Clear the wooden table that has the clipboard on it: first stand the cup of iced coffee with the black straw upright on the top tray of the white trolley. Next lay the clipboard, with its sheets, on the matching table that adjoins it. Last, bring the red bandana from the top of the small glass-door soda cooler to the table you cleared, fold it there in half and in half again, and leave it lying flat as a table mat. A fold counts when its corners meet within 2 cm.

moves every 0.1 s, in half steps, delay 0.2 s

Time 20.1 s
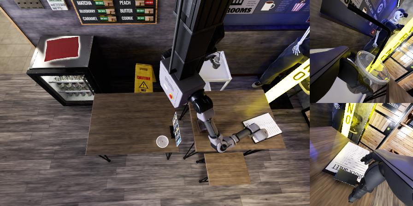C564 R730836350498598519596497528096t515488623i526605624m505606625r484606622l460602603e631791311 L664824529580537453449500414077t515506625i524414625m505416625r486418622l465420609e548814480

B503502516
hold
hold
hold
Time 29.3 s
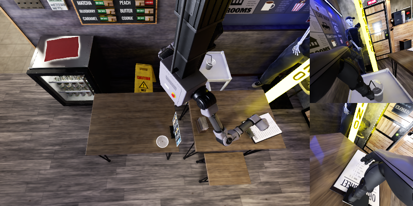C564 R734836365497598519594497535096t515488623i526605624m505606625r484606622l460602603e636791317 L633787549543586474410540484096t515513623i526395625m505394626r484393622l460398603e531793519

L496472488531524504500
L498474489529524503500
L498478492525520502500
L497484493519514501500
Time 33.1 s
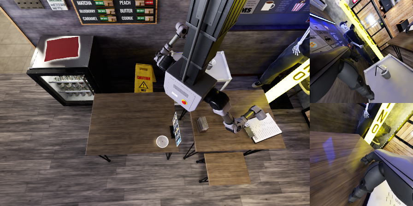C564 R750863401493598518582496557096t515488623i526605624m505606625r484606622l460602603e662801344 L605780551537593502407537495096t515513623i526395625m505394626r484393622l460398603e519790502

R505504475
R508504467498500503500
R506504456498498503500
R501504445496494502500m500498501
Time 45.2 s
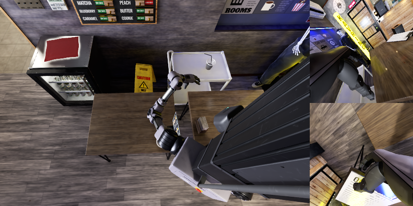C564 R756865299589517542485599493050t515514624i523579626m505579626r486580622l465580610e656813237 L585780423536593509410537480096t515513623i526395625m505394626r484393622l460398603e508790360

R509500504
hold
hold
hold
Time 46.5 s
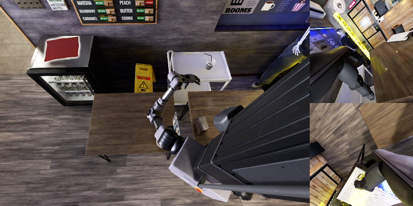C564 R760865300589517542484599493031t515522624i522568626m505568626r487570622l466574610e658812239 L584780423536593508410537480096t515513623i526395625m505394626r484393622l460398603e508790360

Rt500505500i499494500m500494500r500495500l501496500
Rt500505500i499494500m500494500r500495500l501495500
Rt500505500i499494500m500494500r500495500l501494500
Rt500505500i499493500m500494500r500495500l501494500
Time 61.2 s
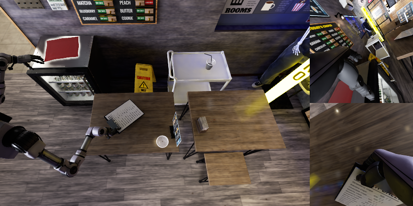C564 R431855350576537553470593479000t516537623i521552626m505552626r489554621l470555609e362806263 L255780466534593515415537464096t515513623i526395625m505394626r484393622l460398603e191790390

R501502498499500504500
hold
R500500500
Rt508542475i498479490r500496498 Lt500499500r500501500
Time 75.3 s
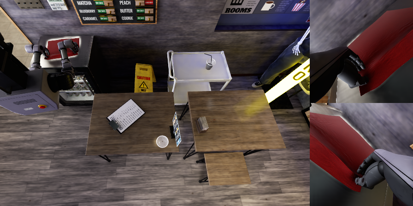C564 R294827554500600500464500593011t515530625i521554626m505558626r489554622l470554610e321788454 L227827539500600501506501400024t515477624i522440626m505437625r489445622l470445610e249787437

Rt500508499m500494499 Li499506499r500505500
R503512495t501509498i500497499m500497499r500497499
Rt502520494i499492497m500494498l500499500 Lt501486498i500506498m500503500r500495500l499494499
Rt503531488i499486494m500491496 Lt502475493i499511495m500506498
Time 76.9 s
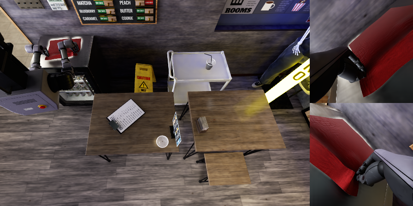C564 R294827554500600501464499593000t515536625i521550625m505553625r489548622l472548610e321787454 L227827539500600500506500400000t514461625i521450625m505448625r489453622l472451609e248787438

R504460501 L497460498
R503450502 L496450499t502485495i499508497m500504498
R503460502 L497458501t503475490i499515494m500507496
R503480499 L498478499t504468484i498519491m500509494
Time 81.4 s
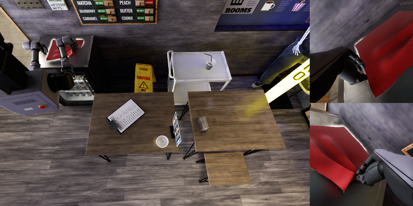C564 R295817554500600500464500593000t514537625i521550625m505552625r489547622l472548610e320786455 L229818540500600500506500400042t514482626i523423627m505426627r487425623l466425612e250784439

L514500507
L511498505t501500500
L508500503
Li500501500
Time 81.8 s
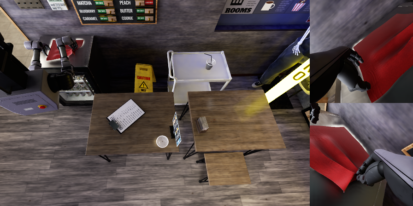C564 R295817554500600500464500593000t514537625i521550625m505552625r489547622l472548610e320786455 L232818541500600500506500400063t514492625i524414626m505415626r486414622l464415610e251783440

hold
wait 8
L502514501
L503530499
L504538498499502502500
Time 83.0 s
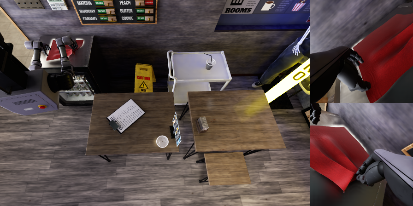C564 R295817554500600500464500593000t514537625i521550625m505552625r489547622l472548610e320786455 L233818541500600501506501400062t515492625i524415626m505415626r486414622l464415610e251783440

L504536498
L503522499
hold
hold
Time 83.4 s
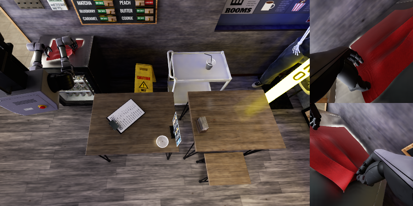C564 R295817554500600500464500593000t514537625i521550625m505552625r489547622l472548610e320786455 L233825541500600500505500400062t515492625i524415626m505415626r486414622l464415610e252784439

L500502500
L500504500
L500506500
L500508500
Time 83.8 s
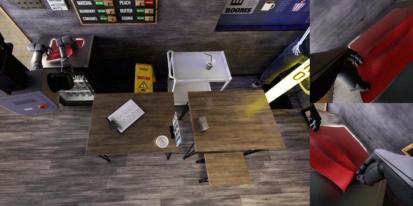C564 R295817554500600500464500593000t514537625i521550625m505552625r489547622l472548610e320786455 L233826541500600500505500400062t515492625i524415626m505415626r486414622l464415610e252784439

L500510500
L500510500
L500510500
L501510498500500500500m500499500
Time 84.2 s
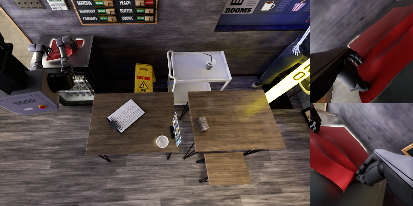C564 R295817554500600500464500593000t514537625i521550625m505552625r489547622l472548610e320786455 L233827542500600500505500400062t515492625i524415626m505415625r486414622l464415610e251785439

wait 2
Lt500498500m500498500
hold
Li500499500
L499510497498500499500t500497500
Lm500499501
hold
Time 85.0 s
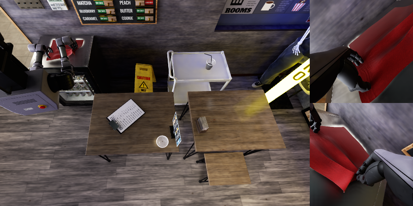C564 R295817554500600500464500593000t514537625i521550625m505552625r489547622l472548610e320786455 L233827542500600500505501400063t515493624i524415626m505415625r486414622l464415610e251784439

hold
Lt500497500i500501500m500501501r500501500l500501500
Lt500494500i500504500m500505500r500505500l501504500
hold
Lt500495500i500505500m500505500r500505500l501504500
Lt500495500i500505500m500505500r500505500l501504500
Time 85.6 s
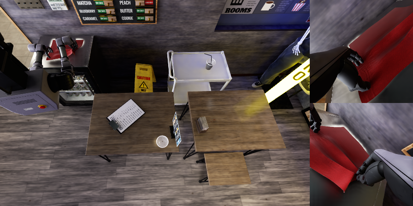C564 R295817554500600500464500593000t514537625i521550625m505552625r489547622l472548610e320786455 L233827542500600501505501400058t515490624i524417626m505417625r486417622l465418610e251784439

Li500505500m500505500r500505500
Lt500495500i500505500m500505500r500505500l501503500
Li500505500m500504500r500506500l501503500
Lt500495500i499505500m500504500r501506500l501503500
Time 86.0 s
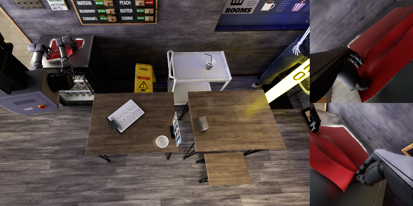C564 R295817554500600500464500593000t514537625i521550625m505552625r489547622l472548610e320786455 L233827542500600500505500400050t515487624i523421626m505423625r487423622l465422610e251784439

Lt500495500i499505500m500504500r501506500l501503500
Lt501495500i499506500m500504500r501506500l501504500
Lt501495500i499506500m500504500r501506500
Lt501495500i499506500m500504500r501506500l501504500
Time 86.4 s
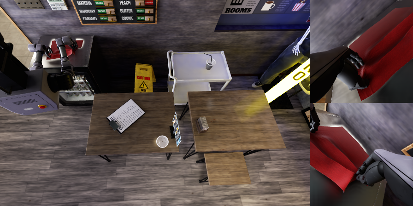C564 R295817554500600500464500593000t514537625i521550625m505552625r489547622l472548610e320786455 L233827542500600500505500400042t514484624i523426626m505428625r487431622l466426610e251784439

Lt500495500i499506500m500504500r501506499l501504500
L502512494t500495500i499507499m500504500r501506499l501504500
Lt500494500i499507499m500504500r501506500l501505500
Lt500494500i499506500m500504500l501505500
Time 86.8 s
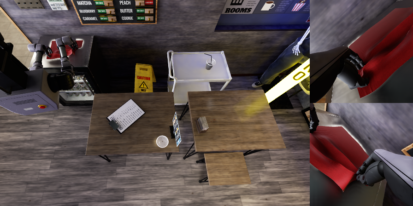C564 R295817554500600500464500593000t514537625i521550625m505552625r489547622l472548610e320786455 L233827542500600500505500400032t515480624i522432626m505433625r488439622l467431610e251784439

Lt500494500i500504500m500504500r500505500l501506500
L501510498t501493500i500505500m500504500r501506500l501506500
Lt501493500i499506500m500505500l501506500
Lt501492500m500505500r500505500l501507500
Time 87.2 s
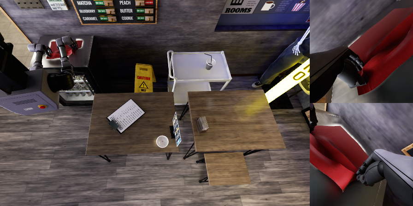C564 R295817554500600500464500593000t514537625i521550625m505552625r489547622l472548610e320786455 L233827542500600500505500400023t514476625i522439626m505437625r489445622l469438610e251784439

Lt501497499i499506499m500505500r500505500l501507500
L501510496i499507499m500505500l501507499
Lm500505500l501507499
L502508497t500498500i499506500m500505500
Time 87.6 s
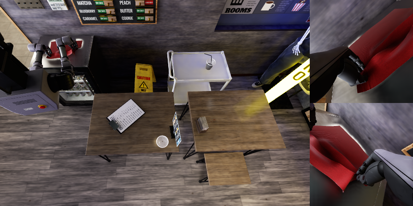C564 R295817554500600500464500593000t514537624i521550625m505552625r489547622l472548610e320786455 L233827542500600500505500400014t515473625i521444626m505443625r489451622l471446610e251784439

Li499506499m500505500
L501510496i499506499m500505500
Lt501494499i500503499m500501500
Lt502483496i499508497m500503498
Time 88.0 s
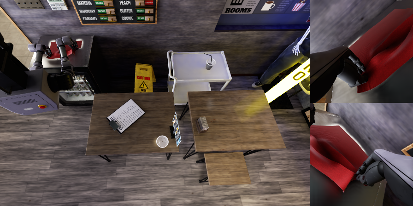C564 R295817554500600500464500593000t514537624i521550625m505552625r489547622l472548610e320786455 L233827542500600500505500400010t514474625i521449626m505449625r489453622l472452609e251784439

Lt503473492i499512495m500505497
Lt503468488i499516493m500507496
hold
L502510497
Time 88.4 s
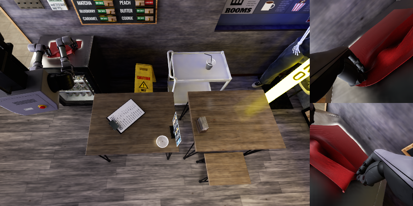C564 R295817554500600500464500593000t514537624i521550625m505552625r489547622l472548610e320786455 L233827542500600500505500400000t515467624i521451625m505451625r489453622l472452609e251784439

Lt503471488i499516492m500508496
Li499517492
hold
hold
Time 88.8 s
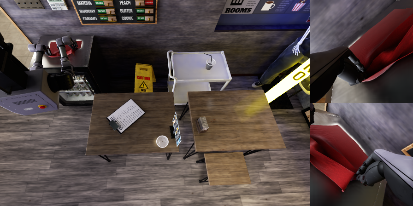C564 R295817554500600500464500593000t514537624i521550625m505552625r489547622l472548610e320786455 L233827542500600500505500400000t515466624i521451625m505451625r489453622l472452609e251784439

hold
hold
hold
hold
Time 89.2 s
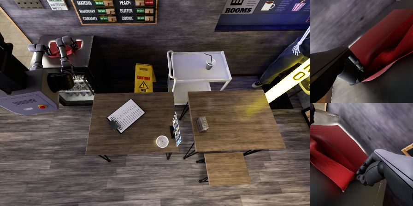C564 R295817554500600500464500593000t514537624i521550625m505552625r489547622l472548610e320786455 L233827542500600500505500400000t515466624i521451625m505451625r489453622l472452609e251784439

L501502498
L499492497
L496482495m500509496
L491472492500498500500
L486468488500496500500
L483470486
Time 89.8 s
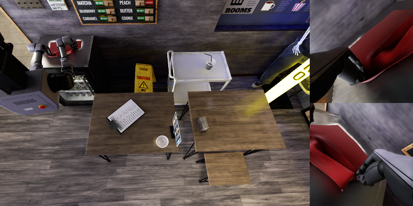C564 R295817554500600500464500593000t514537624i521550625m505552625r489547622l472548610e320786455 L233825541500600500505500400000t515466624i521451625m505451625r489453622l472452609e251785439

L483476489500498500500
L488482492500498500500
L493490496
hold
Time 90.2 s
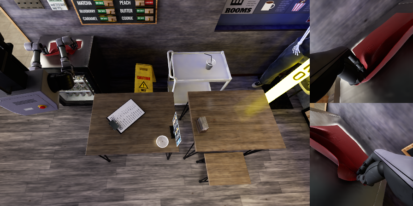C564 R295817554500600500464500593000t514537624i521550625m505552625r489547622l472548610e320786455 L230820539500600500507500400000t515466624i521451625m505451625r489453622l472452609e251786438

hold
hold
hold
hold
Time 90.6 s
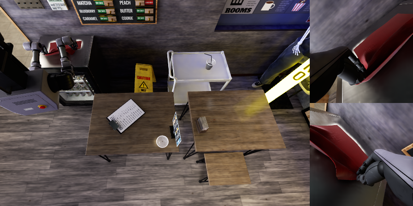C564 R295817554500600500464500593000t514537624i521550625m505552625r489547622l472548610e320786455 L229819538500600500508500400000t515466624i521451625m505451625r489453622l472452609e251786438

R500496500 L500496500
R499480504 L498482503
R499460509 L497460508
R497436515 L495436514
R496422517 L496420517
R496412517 L496414517
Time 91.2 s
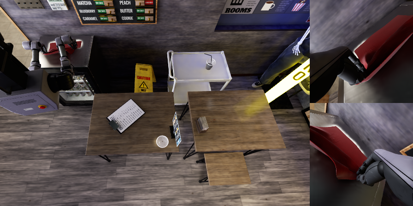C564 R295812555500600500464499593000t514537624i521550625m505552625r489547622l472548610e320783457 L229813539500600500508500400000t515466624i521451625m505451625r489453622l472452609e250783440

R497412515 L494412515
R498414513504500501500 L495412514503500502500
R498410511511500502500 L495408511509500504500
R497408508515498503500 L496406509514500505500
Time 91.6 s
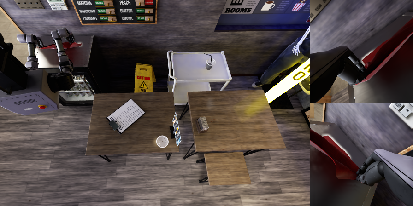C564 R294794558500600501464499593000t514537624i521550625m505552625r489547622l472548610e318774463 L228796542500600500508500400000t515466624i521451625m505451625r489453622l472452609e249774446

R497410508515498503500 L496406507517500504500
R497408508517498504500 L496404507517500504500
R497410508517498504500 L496408507517500504500
R497424505514498505500 L496422507515500503500
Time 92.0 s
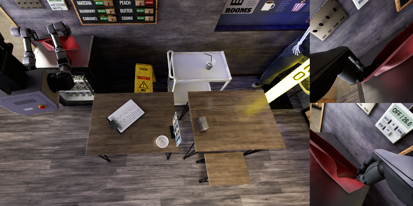C564 R293776561498599511463489592000t514537624i521550625m505552625r489547622l472548610e317768465 L227776545497599511508511401000t515466624i521451625m505451625r489453622l472452609e249769448

R498442503511500502500 L497440505511500502500
R499470502 L499468502
L500488500502500501500
hold
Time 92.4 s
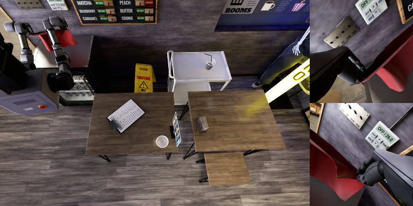C564 R293761562496598520463480591000t514537624i521550625m505552625r489547622l472548610e316764466 L227761546495598519508520402000t515466624i521451625m505451625r489453622l472452609e249764450

hold
hold
hold
B500499499
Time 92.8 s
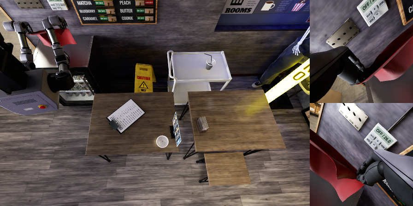C564 R292761562496598520463480591000t514537624i521550625m505552625r489547622l472548610e316764466 L227761546495598520508520402000t515466624i521451625m505451625r489453622l472452609e249764450

B501496495
B503489488
B506481479
B508473471
